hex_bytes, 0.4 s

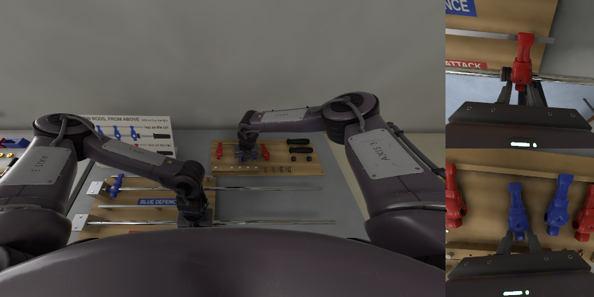R 106 696 394, 0 100 0, 98 0 18, 31. L -88 631 61, 0 96 -27, 100 0 0, 31. Base. Head 0 56. Camera 712, 0 83 56, 100 0 0

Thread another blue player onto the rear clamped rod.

800800800800800800E71804800806800800800DF2800800800800800
